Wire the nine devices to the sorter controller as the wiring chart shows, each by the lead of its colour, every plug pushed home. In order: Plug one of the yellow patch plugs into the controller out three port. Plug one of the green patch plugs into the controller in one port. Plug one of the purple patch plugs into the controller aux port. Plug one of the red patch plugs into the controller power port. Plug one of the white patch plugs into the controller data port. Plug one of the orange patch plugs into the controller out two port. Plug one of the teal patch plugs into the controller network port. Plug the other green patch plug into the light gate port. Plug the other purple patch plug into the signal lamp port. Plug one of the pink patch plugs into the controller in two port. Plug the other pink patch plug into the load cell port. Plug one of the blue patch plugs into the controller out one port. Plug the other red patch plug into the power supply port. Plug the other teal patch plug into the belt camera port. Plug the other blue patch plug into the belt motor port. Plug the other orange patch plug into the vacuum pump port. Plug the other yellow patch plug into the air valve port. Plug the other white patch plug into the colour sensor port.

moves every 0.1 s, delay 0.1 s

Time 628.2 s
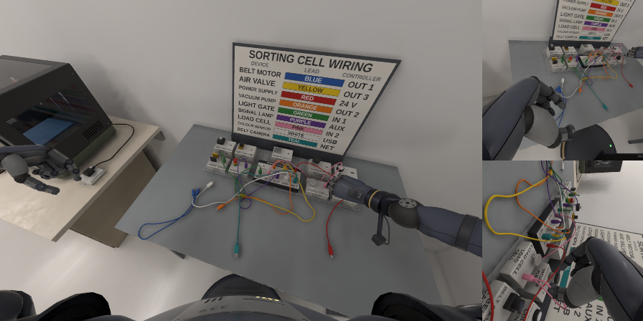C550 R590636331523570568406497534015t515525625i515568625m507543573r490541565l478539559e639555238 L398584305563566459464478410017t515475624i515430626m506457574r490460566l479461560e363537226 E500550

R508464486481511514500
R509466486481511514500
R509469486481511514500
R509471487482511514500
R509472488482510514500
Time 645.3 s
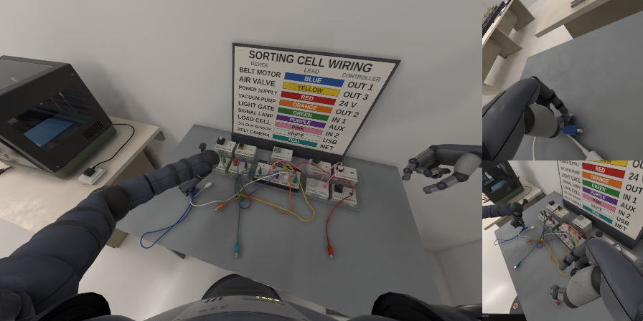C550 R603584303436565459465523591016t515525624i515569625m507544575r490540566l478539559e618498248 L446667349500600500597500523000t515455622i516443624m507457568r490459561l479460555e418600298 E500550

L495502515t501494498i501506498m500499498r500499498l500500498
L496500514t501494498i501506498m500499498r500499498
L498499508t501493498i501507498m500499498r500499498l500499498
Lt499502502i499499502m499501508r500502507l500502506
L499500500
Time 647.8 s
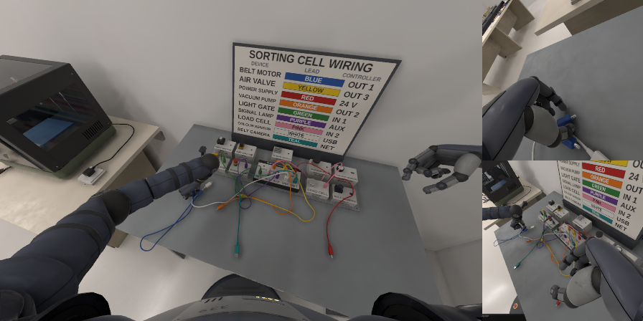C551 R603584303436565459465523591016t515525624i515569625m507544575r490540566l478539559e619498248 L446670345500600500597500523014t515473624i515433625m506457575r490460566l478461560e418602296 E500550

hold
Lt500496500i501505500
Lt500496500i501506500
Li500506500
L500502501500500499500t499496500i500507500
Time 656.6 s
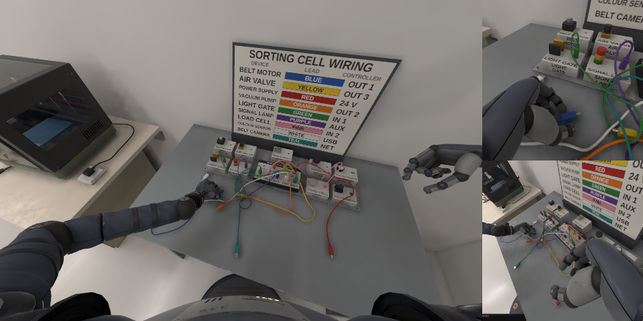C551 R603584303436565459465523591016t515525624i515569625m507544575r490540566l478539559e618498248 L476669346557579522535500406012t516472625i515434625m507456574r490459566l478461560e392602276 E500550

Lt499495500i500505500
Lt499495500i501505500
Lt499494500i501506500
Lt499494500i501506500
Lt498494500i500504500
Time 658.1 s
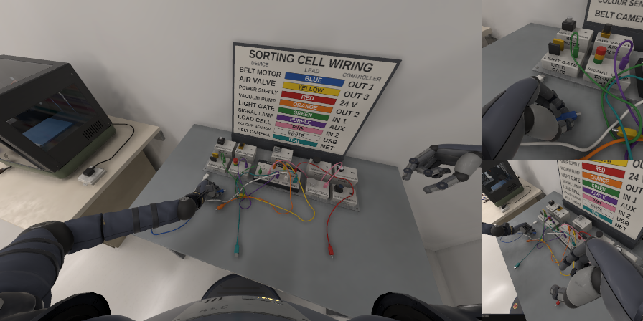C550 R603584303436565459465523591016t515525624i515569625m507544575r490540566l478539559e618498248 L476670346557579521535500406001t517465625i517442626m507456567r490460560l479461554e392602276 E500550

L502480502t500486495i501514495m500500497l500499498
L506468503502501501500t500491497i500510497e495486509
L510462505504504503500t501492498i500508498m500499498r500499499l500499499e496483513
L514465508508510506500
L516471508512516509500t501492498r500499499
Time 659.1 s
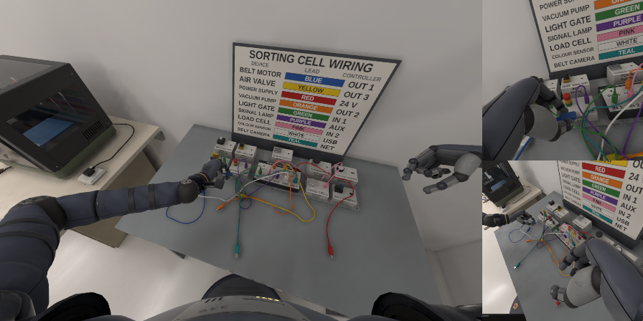C551 R603584303436565459465523591016t515525624i515569625m507544575r490540566l478539559e619498248 L488643353547584528493535407002t516465625i516442626m507455564r490457557l478459552e391591286 E500550

L516489509515518511500
L517490509515518511500
L517491509515518511500
L516492508515519511500
L517493509515519511500
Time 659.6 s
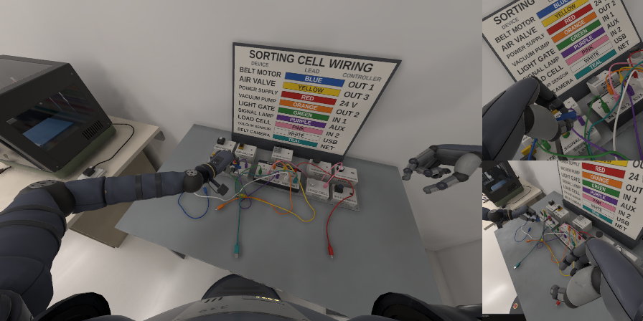C551 R603584303436565459465523591016t515525624i515569625m507544575r490540566l478539559e619498248 L497638358540583538454554430002t516465625i516442626m507455564r490457557l478459552e395586293 E500550

L517494509515518511500
L517495509515518511500t501491497i502510496
L517496510515518510500t500492498i501509497
L517497510515518510500
L517498509515518511500t500490497i501509497
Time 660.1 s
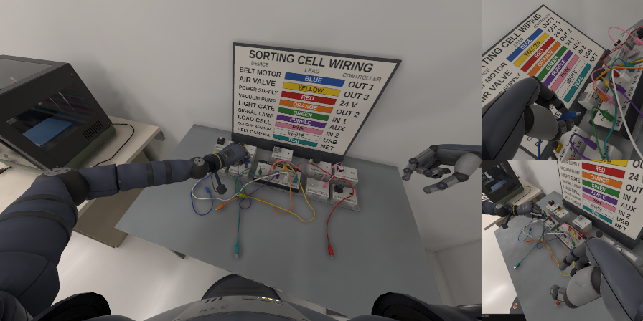C551 R603584303436565459465523591016t515525624i515569625m507544575r490540566l478539559e618498248 L507635364539579548424556469002t517466625i516442626m507455564r490457557l478459552e402583300 E500550

L518498509515518511500t500491497i501508497m500500499l501499499
L518500509515518511500
L517501510515518511500t500491497i502509497
L517502510515518511500t500489497i502511497e522510506
L517504510515518511500t500491497i502509497
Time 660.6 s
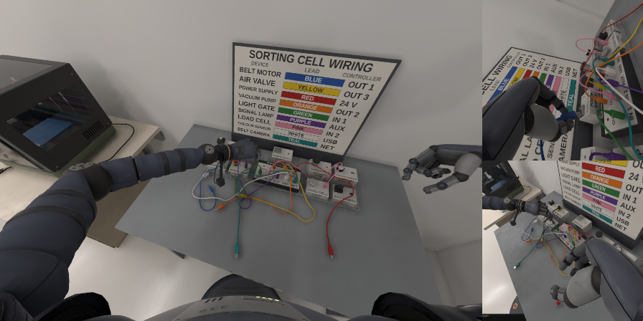C551 R603584303436565459465523591016t515525624i515569625m507544575r490540566l478539559e618498248 L517635369541572556410541513002t517465625i516442626m507455563r490457557l479458551e411585304 E500550

L517506509515518511500t500489497i501511497r499500499
L516507509515518511500t500491498i501509497
L515511509515518512500t500492498
L513515508514517511500
L509523505510513508500t500491497m500500501l500501501
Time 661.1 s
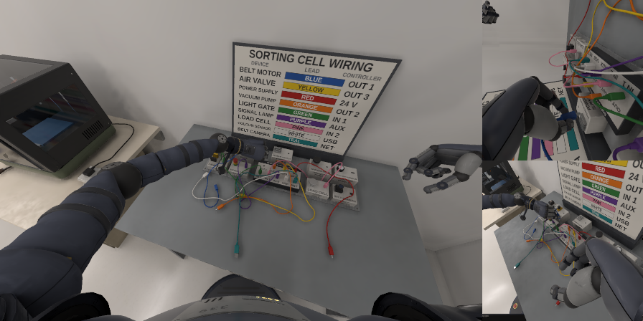C551 R603584303436565459465523591016t515525624i515569625m507544575r490540566l478539559e618498247 L526639375547564561416512552002t517465625i516442626m507455563r490457556l478458551e427589308 E500550

L504532502506508505500i501508497r500500501
L501531501
L500525500
L499514500
hold
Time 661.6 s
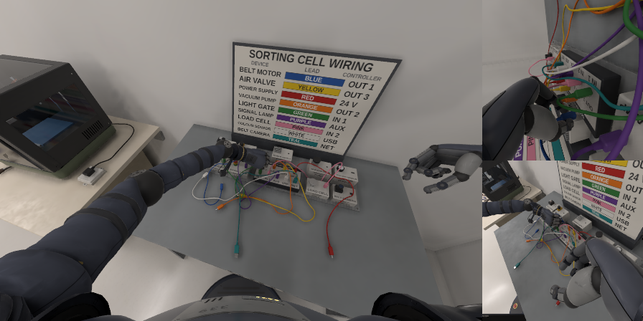C551 R603584303436565459465523591016t515525624i515569625m507544575r490540566l478539559e618498247 L528654376549562561421502561002t517465625i516442626m507455564r490457557l478459552e439595306 E500550

L500500500
hold
hold
hold
hold
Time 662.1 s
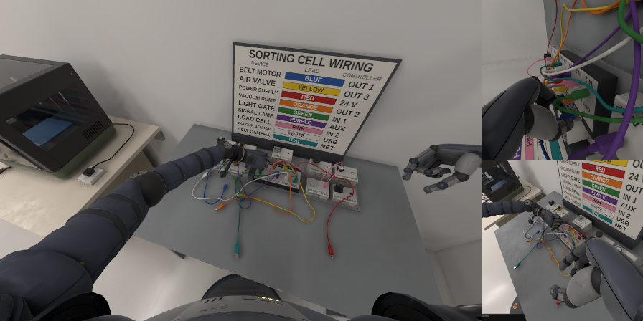C551 R603584303436565459465523591016t515525624i515569625m507544575r490540566l478539559e618498247 L528654376549562561421502561002t517465625i516442626m507455564r490457557l478459552e440595306 E500550

hold
L500501501501500504500
L501503501502500507500
L502504500502500505500
L501505500
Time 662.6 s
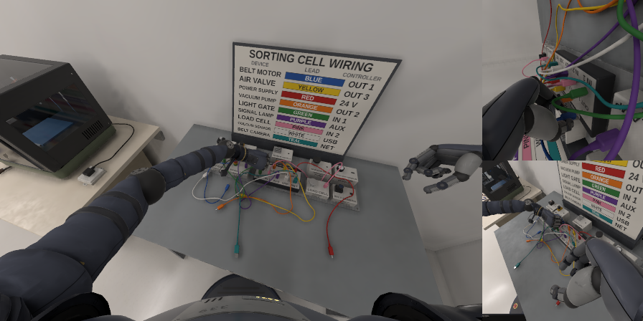C551 R603584303436565459465523591016t515525624i515569625m507544575r490540566l478539559e618498247 L528655376545564562421496561002t517465625i516442626m507455564r490457557l478459552e440594307 E500550

L500504500
L500503499
L500502499t499492498
hold
hold
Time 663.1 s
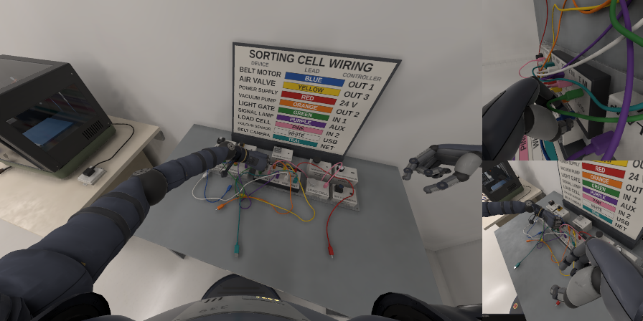C550 R603584303436565459465523591016t515525624i515569625m507544575r490540566l478539559e618498248 L528656376545564563421495561002t516465625i516442626m507455564r490457557l478459552e441594307 E500550

hold
hold
Li502510497
Lt501490497m500500499r500500499l500500499
Lt501489496i502512496l500499499
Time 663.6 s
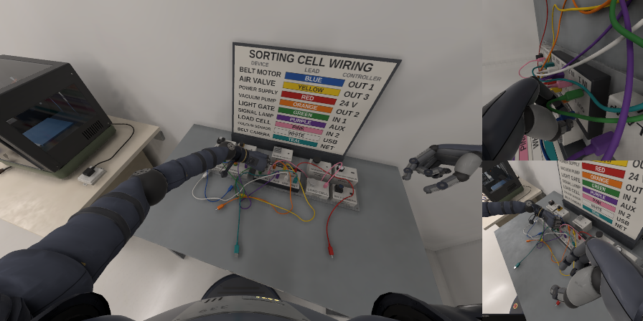C551 R603584303436565459465523591016t515525624i515569625m507544575r490540566l478539559e618498248 L528657376545564563421495561002t516465625i516442626m507455564r490457557l478459552e441594307 E500550

Lt502483494i503518493
Lt503474489i505526488l501500500
L500502501t502478492i504523491
L499504501t501481493i503520492r500499499
L498506501i504520492
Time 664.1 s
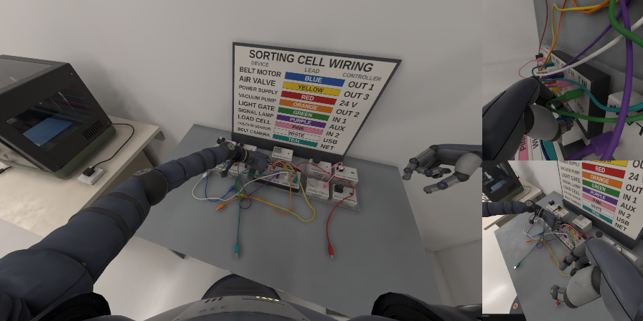C550 R603584303436565459465523591016t515525624i515569625m507544575r490540566l478539559e618498248 L528657376545564563421495561001t516464624i516442626m507455563r490457557l478459551e442594307 E500550

L498508502t502477491i505524489
L497510503t503474489i505527487
L496511503t504472488i504530485m500500499
L496511503t505469485i506532483
L496508504t504468485
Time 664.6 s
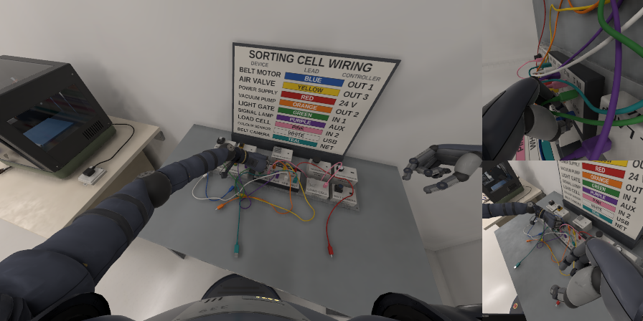C550 R603584303436565459465523591016t515525624i515569625m507544575r490540566l478539559e618498248 L528659377546563563421496561000t515464624i516442626m507455563r490457556l478459551e444596307 E500550

L497505503
L498502502
L499500501
L499500501
L499500501500500501500
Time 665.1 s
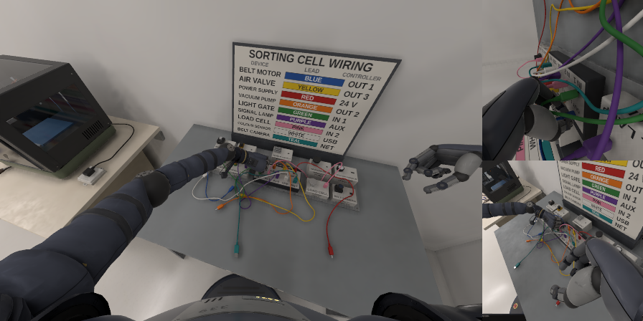C551 R603584303436565459465523591016t515525624i515569625m507544575r490540566l478539559e618498247 L528659376545564562421496561000t516464624i516442626m507455562r490457556l478459551e443595306 E500550

hold
L499501501
Lt503470486i505530485m500500501
Lt501483493i503517492m500502503r500502503l500500501
Lt500501499i500500499m499500506r500502507l501502505
Lt499508500i498493500m499501510r500502508l501503506
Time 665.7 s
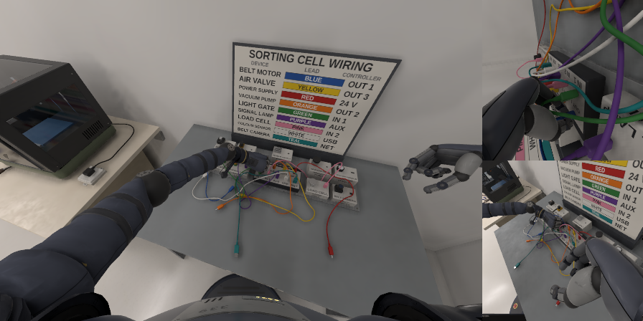C550 R603584303436565459465523591016t515525624i515569625m507544575r490540566l478539559e618498248 L528659376545564562421495561000t516464624i517442626m507456563r490457557l478459551e443595306 E500550

Lt499509501i498493500r500501506l501502506
Lt499509501i498494500r500501503l500500504
Lt499503500m500500502r500500502l500500502
Li499500500m500500501
L499496498t500499500i500501500r500500501
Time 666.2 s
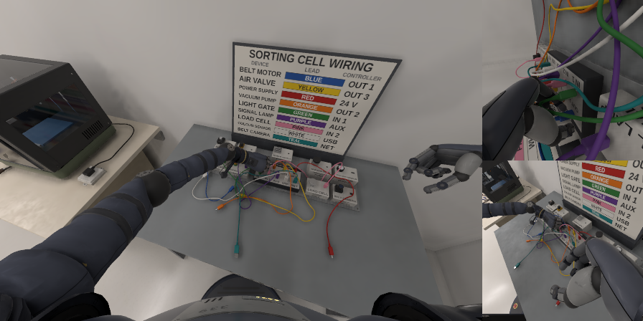C551 R603584303436565459465523591016t515525624i515569625m507544575r490540566l478539559e618498247 L528659376545564563421495561013t515473625i515434625m506457573r490460565l479461559e443595306 E500550

L496490493
L491483488
L487475482
L481467478499499499500t500503500i500497500
L475460476498498499500
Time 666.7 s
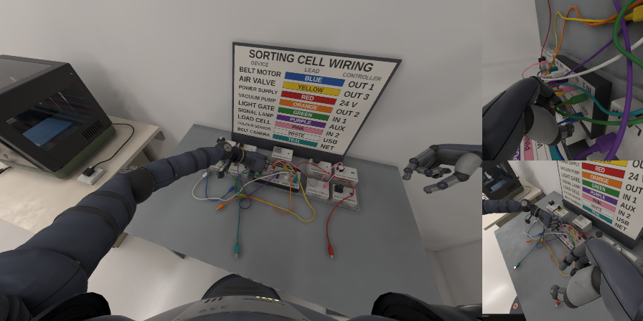C551 R603584303436565459465523591016t515525624i515569625m507544575r490540566l478539559e618498247 L524652371544564563421495561012t515472625i515435626m506457574r490460566l479461559e431591307 E500550

L468458476494496499500
L461461476487490497500
L455466476481486496500
L452469476479485496500
L451470476479484496500
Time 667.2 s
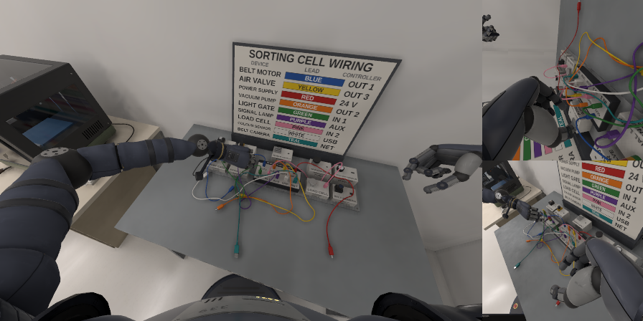C551 R603584303436565459465523591016t515525624i515569625m507544575r490540566l478539559e618498247 L505631358538573557413508548016t514475625i515432626m506457574r490460566l479461559e402572305 E500550

L450472476479484495500
L450473476479484495500
L450474476478484496500
L449476476478483496500
L449477477478483496500
